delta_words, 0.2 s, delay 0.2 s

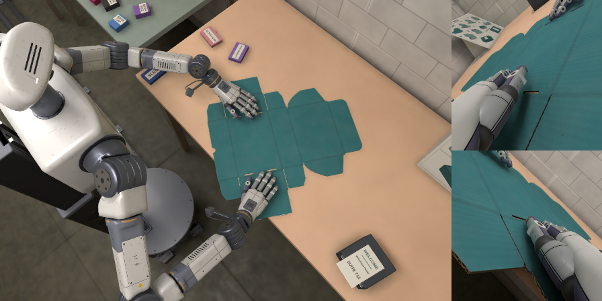R 18 1178 297, 18 94 29, 48 -34 81, 30, tips 55 104 74, 27 144 97, 5 154 101, -18 144 98, -40 123 85. L -50 1160 645, 24 96 -17, -78 29 55, 29, tips 56 -104 74, 27 -143 97, 5 -153 102, -17 -145 97, -40 -123 85. Camera 1933, -7 92 38, 100 7 0

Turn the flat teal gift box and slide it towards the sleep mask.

R left 3 down 9 near 3 tipnear 2 ccw 1 tipleft 2 close 16t500500500i499496504m502488512r502496504l500501500 L right 2 down 26 away 1 tipaway 0 open 1t500500500i500500500m500500500r500501501l500501500
